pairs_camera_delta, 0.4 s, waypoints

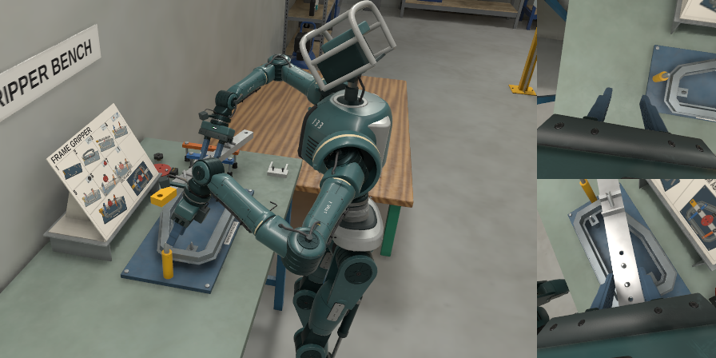R -202 -67 1785, -29 96 2, -88 -27 39, 40. L -236 144 1351, -44 78 44, 24 -37 90, 49. Base. Camera 1086, 5 -86 -51

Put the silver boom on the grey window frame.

R: position x=-39 y=+75 z=-79 rotation rx=+0.2 ry=-14.5 rz=-7.9 grip=-10 | L: position x=+1 y=+1 z=+0 rotation rx=+0.1 ry=+0.0 rz=+0.0 | base forward=+0 left=+0 turn_left=+0.0
